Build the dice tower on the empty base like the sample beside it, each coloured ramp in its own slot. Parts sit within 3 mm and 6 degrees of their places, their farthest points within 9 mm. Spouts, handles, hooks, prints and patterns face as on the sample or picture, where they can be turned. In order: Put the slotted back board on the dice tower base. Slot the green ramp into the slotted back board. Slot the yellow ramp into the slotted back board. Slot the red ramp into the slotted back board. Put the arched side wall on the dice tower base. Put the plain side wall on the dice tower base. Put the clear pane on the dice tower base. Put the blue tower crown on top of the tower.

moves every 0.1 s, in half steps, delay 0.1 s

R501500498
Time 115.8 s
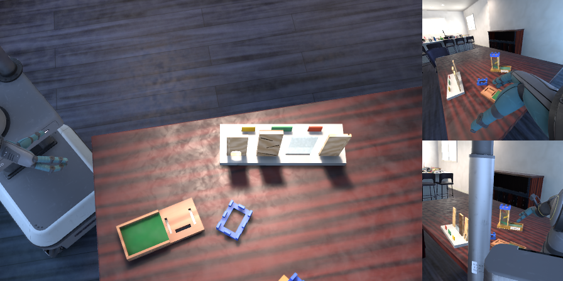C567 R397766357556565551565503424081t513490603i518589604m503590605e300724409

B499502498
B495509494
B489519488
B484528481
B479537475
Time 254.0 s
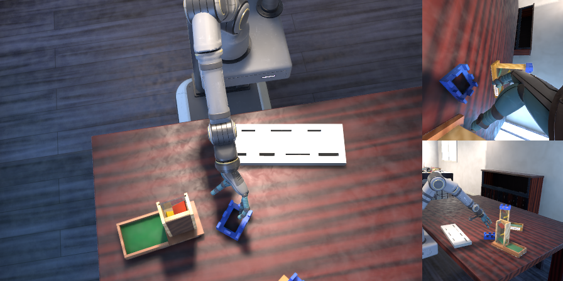C567 R506823336462579453581504441081t512490603i517586605m503589605e488735430

R525562494490480498500
R511540494
hold
hold
R500502500
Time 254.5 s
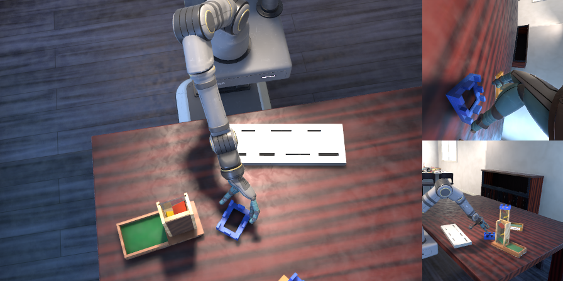C567 R510833334468577445587500450081t512490603i517586605m503589605e484741426

hold
hold
R496516494e502510490
R494532490e499522479
R492544485e495532473
R492546485500498500500e493534472
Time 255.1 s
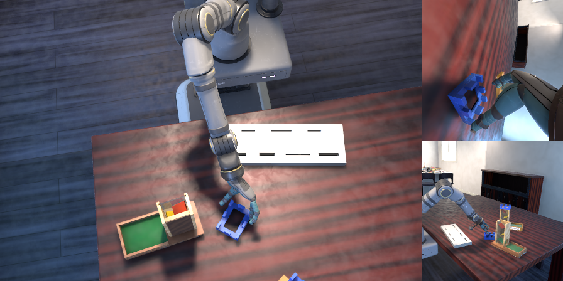C567 R510835334468577445587500450081t512490603i517586605m503589605e484742424

R493542488
R492534489
R496524494
hold
hold
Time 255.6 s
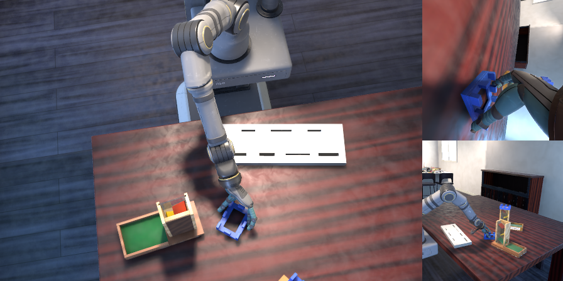C567 R508843332468577444587500451081t512490603i517586605m503589605e483748420

Rt500507501i500499500m500497500
R498500499t500509501i500497500m500495500
Rt500508501i500498500m500495500
Rt500506500m500495500
Rt500501500i501506498m500495500
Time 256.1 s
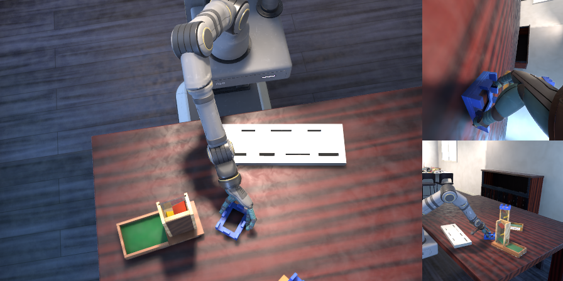C567 R508843331468577444587500451074t512497604i517581607m503585605e483749420

Rm500495500
Rm500495500
Rm500495500
Ri500504499m500499500
Rt500507501i500501500
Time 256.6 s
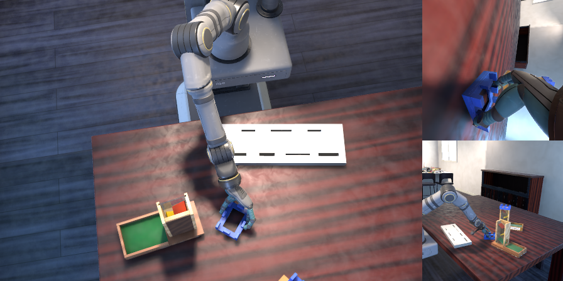C567 R508843331469577444587500451072t513497604i518584606m504578605e483749420

Rt500513501i500497501m500498500
Rt500515501i500494501m500496500
R500498500m500493500
R500488500i500496501m500491500
R500476500
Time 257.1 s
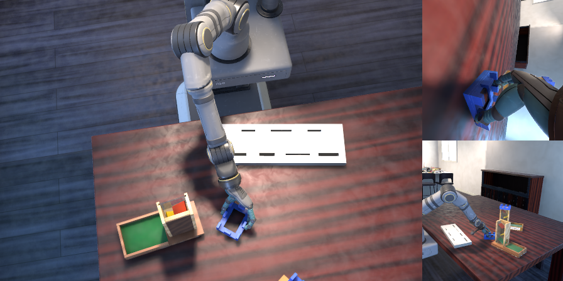C567 R508843331468577444587500451067t513501605i518582606m504580605e483748420

R500468500
R500466500
R500476500
R498486499
hold
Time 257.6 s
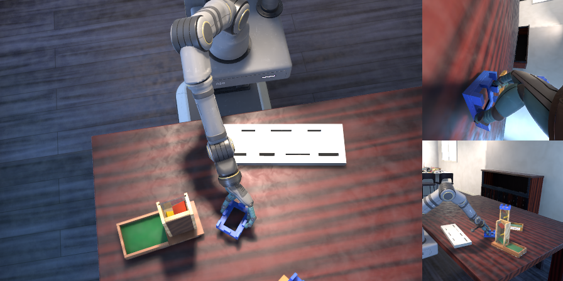C567 R508838331468577444587500451067t513501605i518582606m503580605e483746422

hold
hold
R498480495500504500500
R496456489501510498500
R491426476503518499500
R485402466504524497500
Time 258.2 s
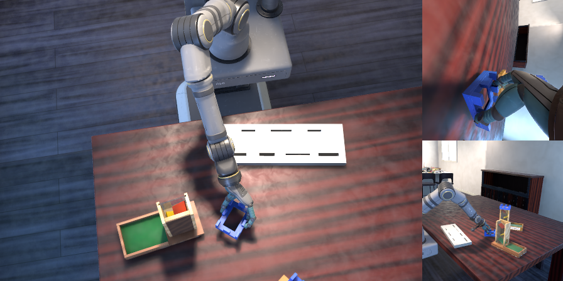C567 R508835330467577445586500448067t513501605i518582606m503580605e485743424

R480386458505528498500
R475374451504532500500
R470370451504534500500
R465368453504536502500
R454370461505538503500
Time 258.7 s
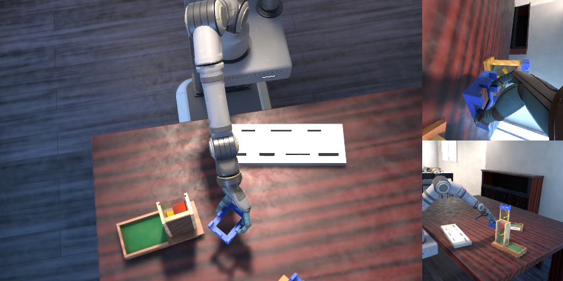C567 R503813322458579455574502433067t513501605i518582606m503580605e495735428

R440376472506540507500
R420394491505542509500
R405414510503542512500
R393444529501542512500
R393470540501540512500
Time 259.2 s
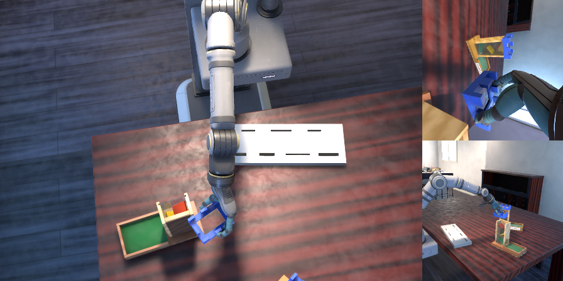C567 R491793319446578470556506417067t513501605i518582606m503580605e501733429

R406492540500534509500
R424508535499528506500
R447516524500522504500
R462520515501516503500
R478518509501510503500
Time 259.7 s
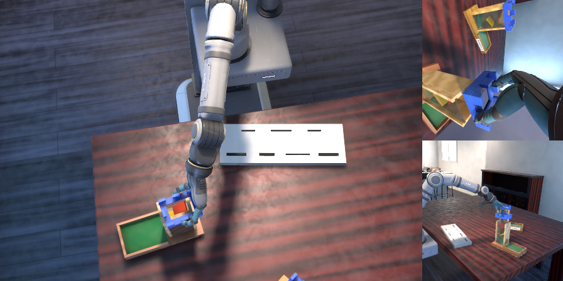C567 R473791327436575484534509406067t513501605i518582606m503580605e504731433

hold
hold
hold
hold
R500502500
R500506500
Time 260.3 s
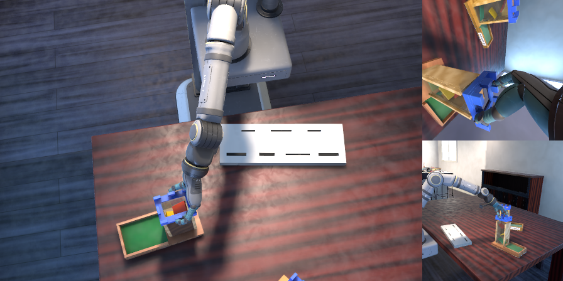C567 R471793328435574486531510405067t513501605i518582606m503580605e504731432

R500510500499500497500
R500512500
R499510502
R497508501t499512500m501492500
hold
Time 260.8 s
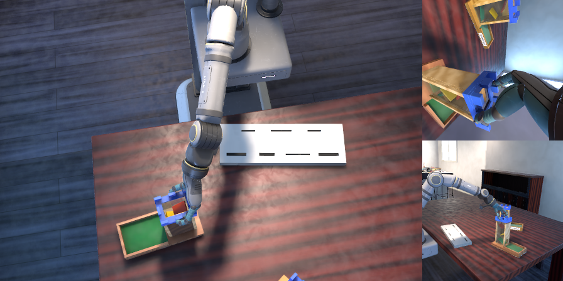C567 R471795328435575486531509405067t513501605i518582606m503580605e504731432

R496502500
R493500501
hold
R495500502498500499500
R497502501497500496500
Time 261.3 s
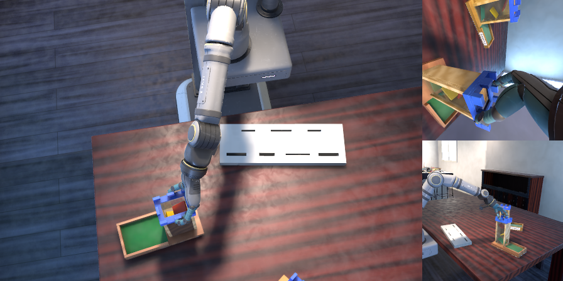C567 R470795328435575486531509405067t512501604i518582606m504580605e504731432

R496504503494500493500
R495506502492500489500
R495508502491500487500
R495506502492500489500
R497504501
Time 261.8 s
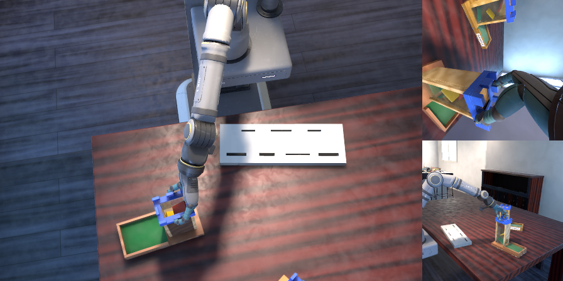C567 R470796328440578482532503405067t512501604i518582606m504580605e503731433

R497502501497500496500
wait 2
R500500500
hold
R500498500
R500490500
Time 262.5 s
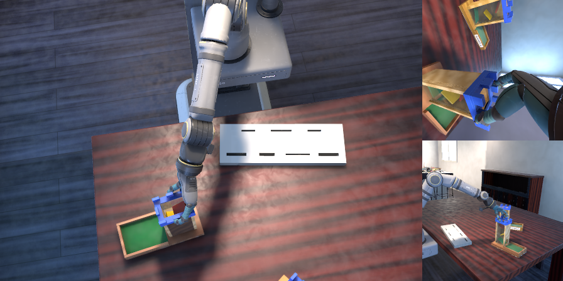C567 R469796329441579481532500405067t512501604i518582606m504580605e502730433

R500484500
R503482499502500505500
R506484496505500513500
R509490495506502520500t501512501m500492500
R511494494505502522500
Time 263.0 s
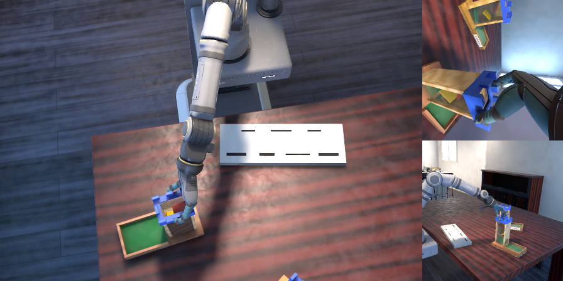C567 R470794328440578481532502405067t512501604i518582607m504580605e502730434

R509496495503502517500
R505496498
hold
hold
hold
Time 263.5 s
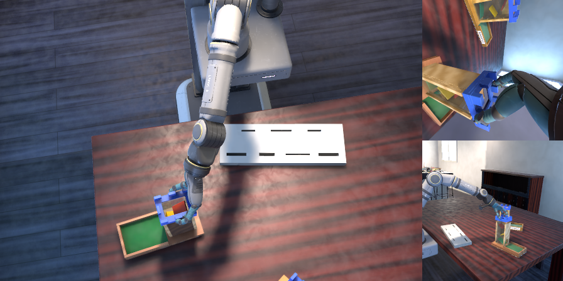C567 R471793328432572484530507405067t513501605i518582607m504579605e507731433

R500500500503498499500
R498502499504498497500
R498504499506498496500
R498506499
R500508500
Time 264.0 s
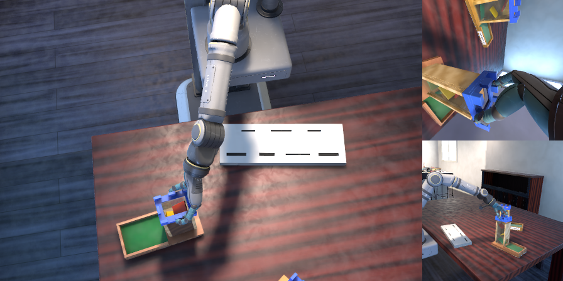C567 R471793328433573485531509405067t513501605i518582607m504579605e506731432

R498506499501500498500
R498504499
R496502500
R496500500
R495500502
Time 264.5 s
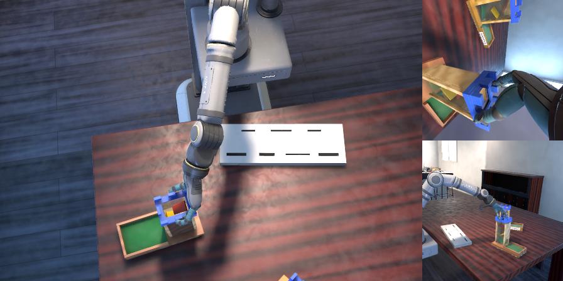C567 R471795328434573485531509406067t513501605i518582607m504579605e505731432

R495502502499500497500t499512500i499498500
R495502502497500496500
R495504502494500493500
R495506502492500489500
R496506503491500487500
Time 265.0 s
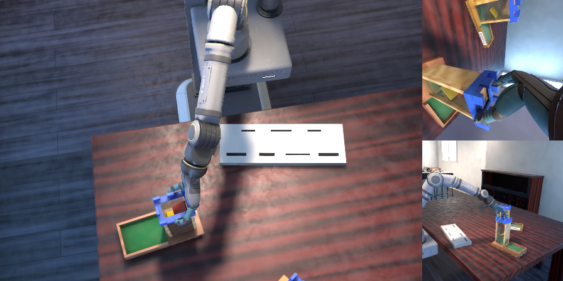C567 R470795328435575484532507405067t513501605i517582606m504580605e504731432

R495506502493500488500
hold
hold
hold
hold
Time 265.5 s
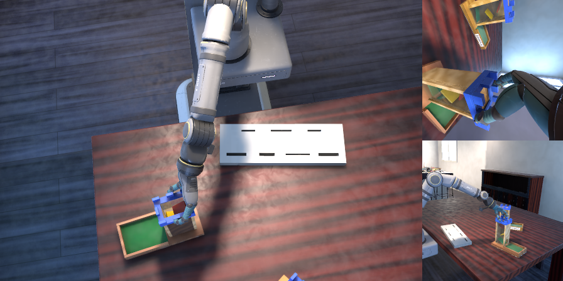C567 R469796328440578481532501405067t513501605i517582606m504580605e502730433

R500492500
R500484500
R503482499502500505500
R505486498505500513500t498512500i501498501
R510490498507500519500
R511494496507500519500
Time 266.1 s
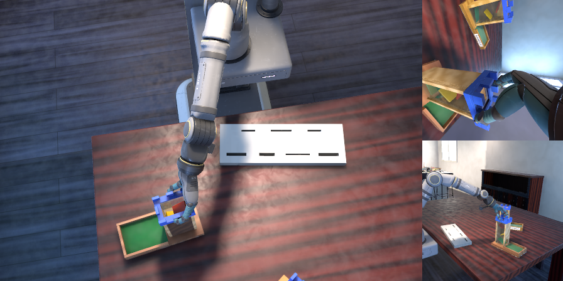C567 R470794328437576482532504405067t513501605i518582606m504580606e504730433

R508494497505500513500
hold
hold
hold
hold
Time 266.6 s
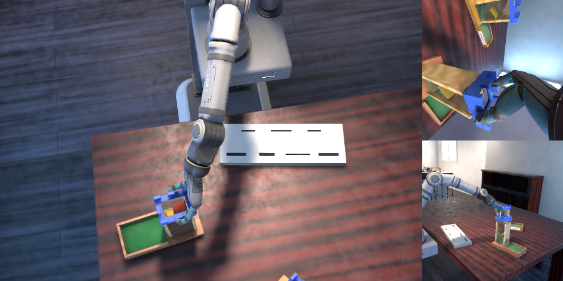C567 R471793328432572484531508405067t512501604i518582606m504580606e506731433

R501502498501500498500
R501504498500502496500
R501506498501502494500t501512501m500491500
R500506500
R500506500
R497506501
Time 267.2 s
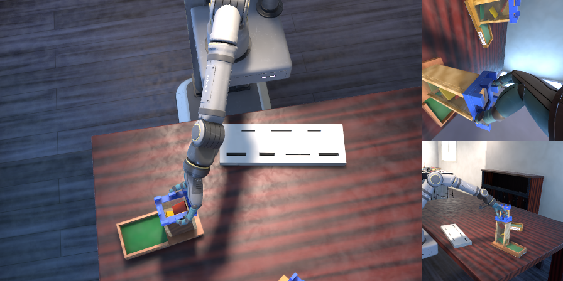C567 R471794328434573485531508405067t512501605i518582606m504580606e506731432

R496506500
R493504501
hold
R495500502
R497500501499500497500
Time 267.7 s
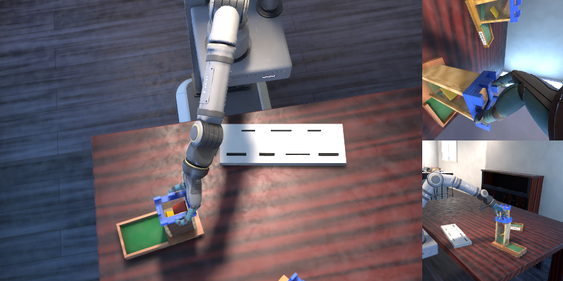C567 R471795328434573485531508405067t513501605i518582606m504580606e506731432

R497500501496500494500
R497504501494500490500
R495506502492500489500
R495506502491500487500
R496506503492500489500
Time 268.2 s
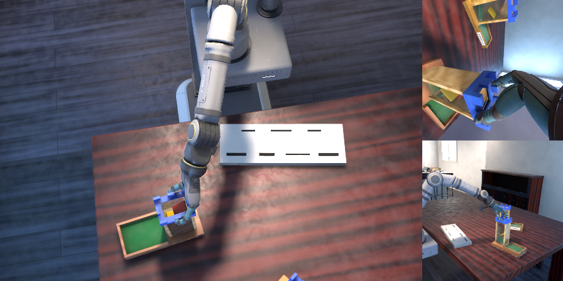C567 R470796328437576482531504405067t513501605i518582606m504580606e504730433

R496504503
R497502501497500496500
hold
hold
hold
